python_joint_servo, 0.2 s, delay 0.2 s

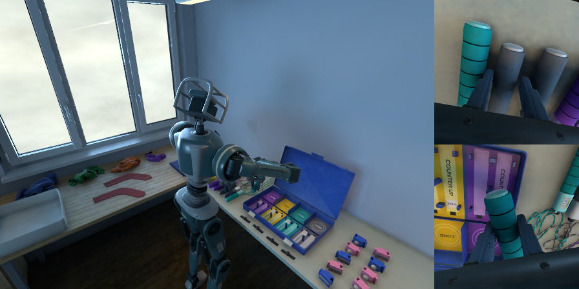R joints 73 31 -102 107 64 -72 60, 395 -85 147, 8 3 -100, -36 93 0, 30. L joints 66 27 -120 101 56 -58 89, 321 105 25, 0 0 -100, 2 100 0, 38. Torso joints 502. Base. Camera -556 -872 1064, 56 70 -44, 78 -63 -1
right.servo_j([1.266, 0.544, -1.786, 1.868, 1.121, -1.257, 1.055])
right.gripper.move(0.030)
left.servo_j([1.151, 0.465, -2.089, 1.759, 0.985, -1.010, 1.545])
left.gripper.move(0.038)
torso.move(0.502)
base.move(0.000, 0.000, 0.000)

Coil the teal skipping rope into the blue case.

right.servo_j([1.271, 0.642, -1.784, 1.875, 1.135, -1.228, 0.965])
right.gripper.move(0.000)
left.servo_j([1.122, 0.452, -2.091, 1.714, 0.974, -0.988, 1.532])
left.gripper.move(0.000)
